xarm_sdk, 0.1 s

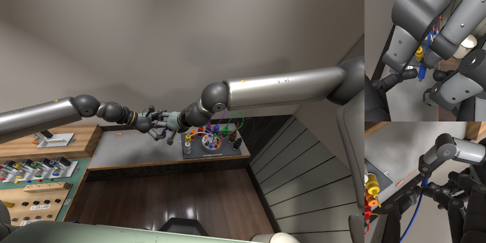R 504 103 1080, 40 51 -76, 6 81 58, 0, tips 0 -16 148, 23 48 148, 0 2 143, -23 42 148. L 506 119 1058, 21 -76 -61, -97 -22 -5, 23, tips 0 21 129, 23 -102 129, 0 -19 131, -23 -103 129. Base. Camera 135 8 1511, 69 6 -72, 8 -100 0
right.set_servo_cartesian([504.4, 102.6, 1079.8, 142.7, 17.3, 163.2])
right.set_gripper_position(0)
right.move_thumb(0.0, -15.9, 147.6)
right.move_index(23.0, 47.6, 148.3)
right.move_middle(0.0, 1.9, 143.4)
right.move_ring(-23.0, 42.1, 147.6)
left.set_servo_cartesian([505.6, 118.7, 1058.3, -174.9, -51.9, -81.0])
left.set_gripper_position(157)
left.move_thumb(0.0, 21.5, 129.2)
left.move_index(23.0, -102.3, 129.4)
left.move_middle(0.0, -19.5, 130.6)
left.move_ring(-23.0, -102.7, 129.1)
base.move(0.0, 0.0, 0.0)

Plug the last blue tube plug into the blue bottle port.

right.set_servo_cartesian([504.3, 102.6, 1079.8, 142.7, 17.3, 163.2])
right.set_gripper_position(4)
right.move_thumb(0.0, -5.4, 142.1)
right.move_index(23.0, 42.8, 147.3)
right.move_middle(0.0, 9.4, 146.4)
right.move_ring(-23.0, 41.5, 147.1)
left.set_servo_cartesian([505.6, 118.7, 1058.3, -174.8, -52.0, -81.0])
left.set_gripper_position(156)
left.move_thumb(0.0, 21.3, 129.4)
left.move_index(23.0, -102.4, 129.4)
left.move_middle(0.0, -20.1, 130.5)
left.move_ring(-23.0, -102.2, 129.2)
